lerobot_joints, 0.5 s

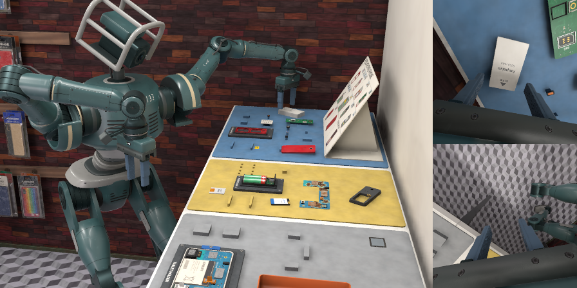R joints 135 32 -122 106 -55 78 138, 412 -133 91, 0 0 -100, -98 -20 0, 50. L joints 51 131 -85 62 124 -81 123, -16 760 41, 0 -1 -100, 25 -97 1, 75. Torso joints 243. Base. Camera 1673 -726 716, -78 52 -36, 56 83 0
{"right_j1.pos": 135.5, "right_j2.pos": 32.1, "right_j3.pos": -121.6, "right_j4.pos": 106.2, "right_j5.pos": -54.5, "right_j6.pos": 77.7, "right_j7.pos": 138.1, "right_grip.pos": 45, "left_j1.pos": 51.2, "left_j2.pos": 131.4, "left_j3.pos": -85.0, "left_j4.pos": 62.0, "left_j5.pos": 124.3, "left_j6.pos": -81.3, "left_j7.pos": 123.2, "left_grip.pos": 68, "t1.pos": 242.9, "forward.pos": 0.0, "left.pos": 0.0, "turn_left.pos": 0.0}

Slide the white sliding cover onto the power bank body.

{"right_j1.pos": 135.5, "right_j2.pos": 32.2, "right_j3.pos": -121.6, "right_j4.pos": 106.3, "right_j5.pos": -54.5, "right_j6.pos": 77.7, "right_j7.pos": 138.1, "right_grip.pos": 45, "left_j1.pos": 53.1, "left_j2.pos": 130.5, "left_j3.pos": -88.1, "left_j4.pos": 63.2, "left_j5.pos": 123.7, "left_j6.pos": -78.5, "left_j7.pos": 124.1, "left_grip.pos": 60, "t1.pos": 242.9, "forward.pos": 0.1, "left.pos": 0.1, "turn_left.pos": 0.0}
